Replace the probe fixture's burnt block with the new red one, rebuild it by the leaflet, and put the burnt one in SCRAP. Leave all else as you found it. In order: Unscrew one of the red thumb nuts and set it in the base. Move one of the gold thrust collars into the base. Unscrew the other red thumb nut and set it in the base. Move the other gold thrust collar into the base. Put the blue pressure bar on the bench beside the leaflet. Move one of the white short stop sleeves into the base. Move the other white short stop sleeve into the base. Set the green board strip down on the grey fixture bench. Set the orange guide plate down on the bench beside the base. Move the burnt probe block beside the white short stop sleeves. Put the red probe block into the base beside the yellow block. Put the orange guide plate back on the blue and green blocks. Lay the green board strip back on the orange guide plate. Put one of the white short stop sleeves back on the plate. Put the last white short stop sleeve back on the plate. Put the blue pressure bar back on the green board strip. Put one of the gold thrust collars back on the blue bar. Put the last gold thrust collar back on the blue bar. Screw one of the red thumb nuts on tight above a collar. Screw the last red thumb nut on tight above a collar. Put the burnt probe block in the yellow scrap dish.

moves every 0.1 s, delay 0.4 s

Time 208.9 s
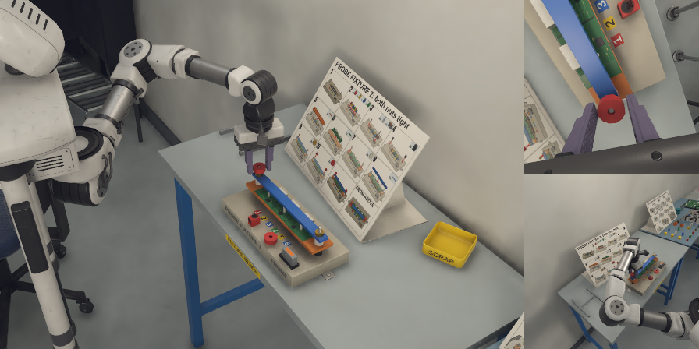C537 R498746578499600501409500458037e424697627

R500500500500435500500e499497499
R500500500500435500500e501501500
R500500500500436500500e499498499
R500500500500436500500e501503501
R500499500500436500500e499496499
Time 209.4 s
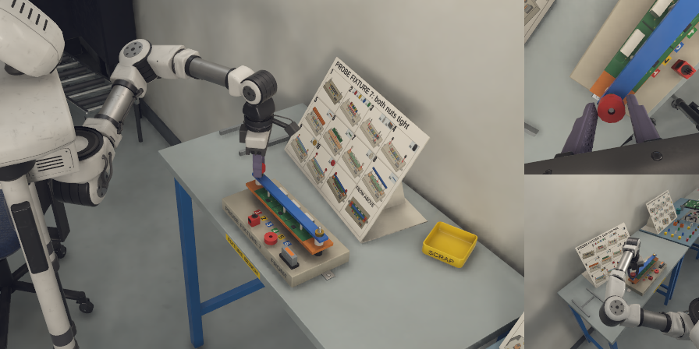C537 R498746578499600500497500400037e424698627

R500499500500436500500e501500500
R500500500500436500500e501500499
R500501500500436500500e501502500
R500500500500436500500
R500499500500440500463e495483494
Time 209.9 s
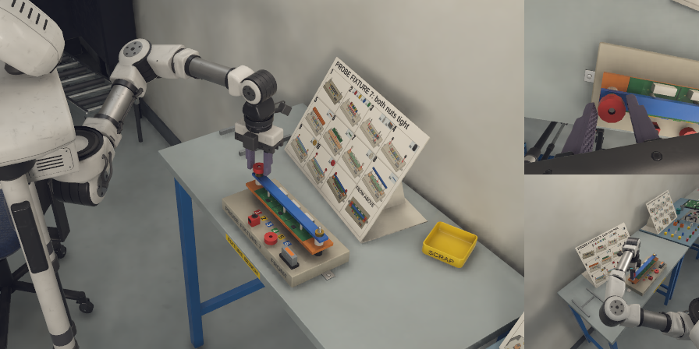C537 R499746578500600500588500453037e424697627

R500499501500460500500
R500500500500483500500
hold
hold
hold
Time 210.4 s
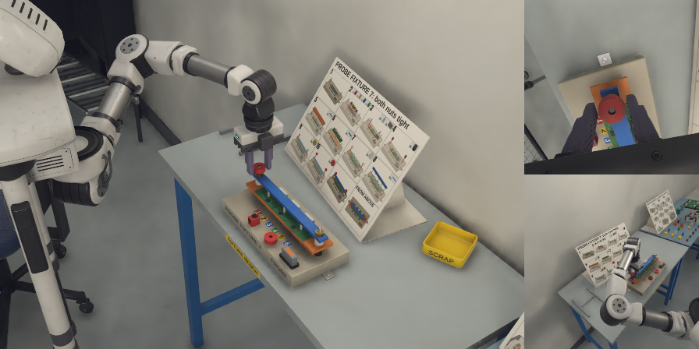C537 R498746578500600501584500555037e423694626

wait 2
R500501500500525500500
R500501500500549500500
R500501500500563500500
R500501500500565500500
R500501500500565500500e510526506
R500501500500565500500
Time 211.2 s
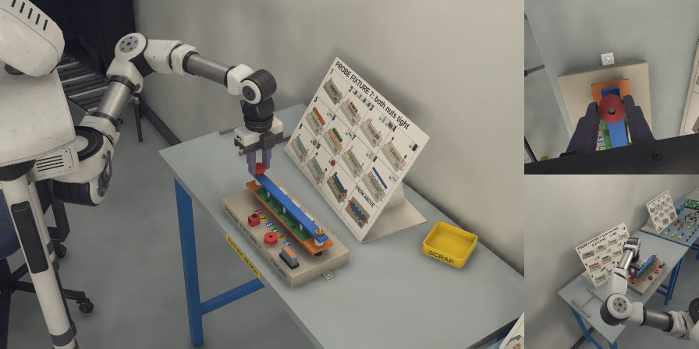C537 R499746578500600500586500552030e423693626

R500501500501565500500e504510502
R499501500501565500500
R499501500500564500500e499499500
R499501500500564501500e501501500
R499501500500564500500e498495499
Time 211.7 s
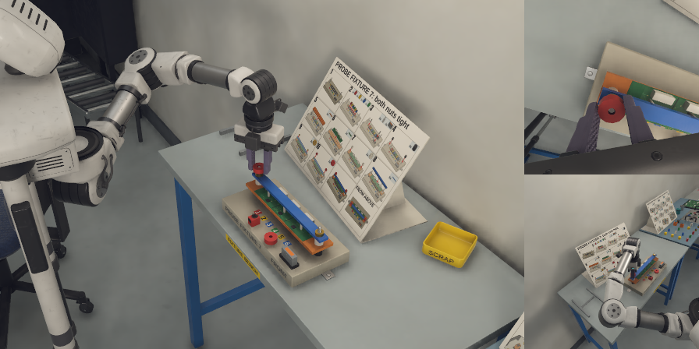C537 R499746578500600500585500448030e427705629

R499501500500565500500e501502500
R499501500501564500500e499496499
R499501500501564500500e501502500
R499501500501564500500e499496499
R499501500500565500500e501502500
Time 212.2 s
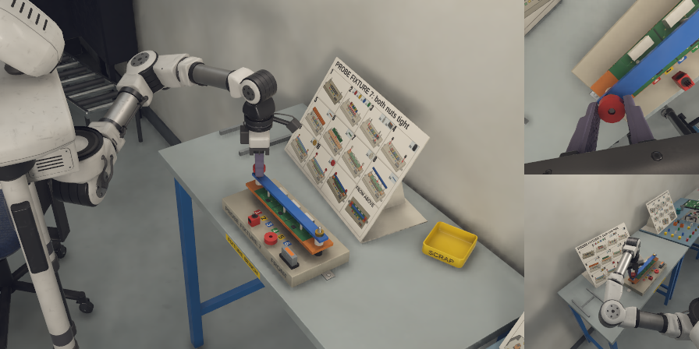C537 R499746578500600500491500400030e427706629

R499501500500565500500e498497500
R500501500500564500500
R500501500500564500500e499499500
R500501500500564500500e501502500
R500501500500564500500e498496500
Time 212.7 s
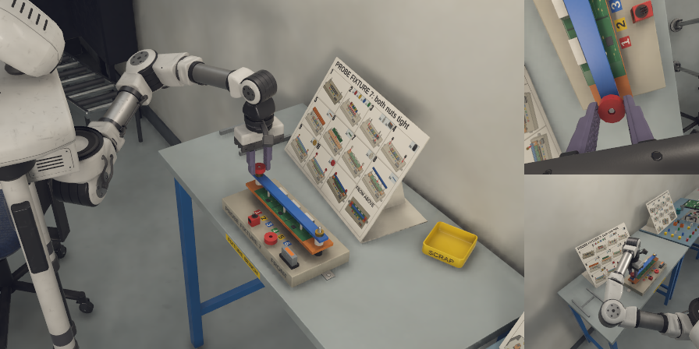C537 R499746578500600500407500464030e427706629

R500501500500564500500e500502501
R500501500500564500500e498497500
R500501500500564500500e500501500
R500501500500565500500
R500501500500561500510
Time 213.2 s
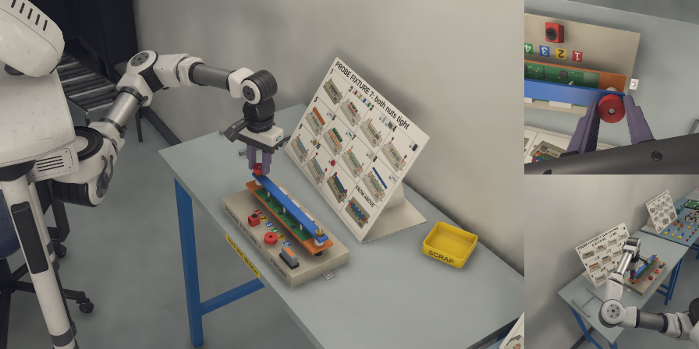C537 R499746578499600500426499567030e427706629

R500501500500540500507
hold
R500501500500503500500
hold
hold
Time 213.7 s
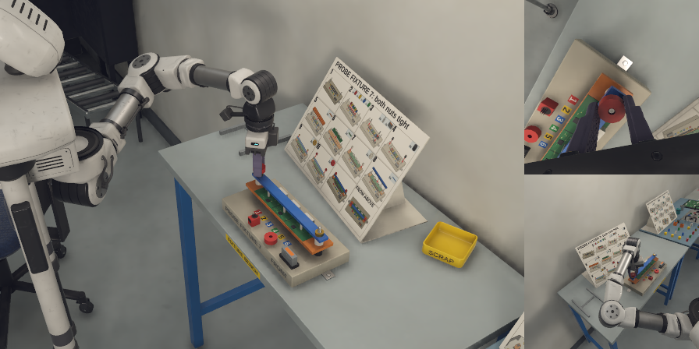C537 R499746578499600501526500597030e429709629

hold
hold
R500500500500477500500
R500500500500454500500
R500499500500442500500
R500499500500442499500e491477496
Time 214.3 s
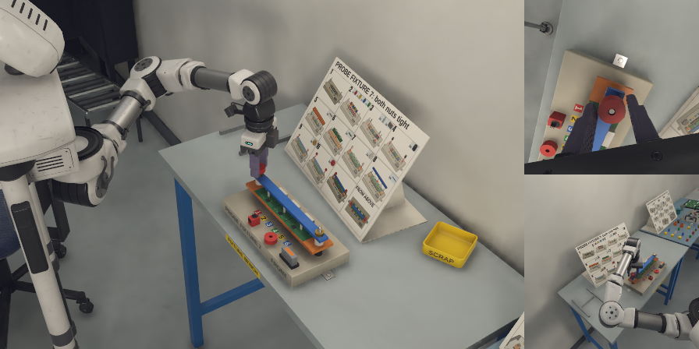C537 R498746578499600501540500592037e429711629

R500500500500441500500
R500500500500441500500
R500500500500441500500e496487496
R500500500500441499500e497493498
R500500500499441500500e499500500
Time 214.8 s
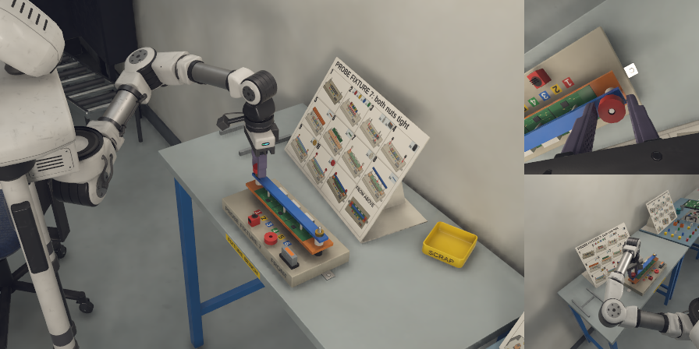C537 R498746578500600501462499593037e427704628

R500500500499441500500e499499500
R500500500500441500500e500502501
R500500500500441500500e500500500
R500500500500441500500e501502500
R500500500500441500500e499499500
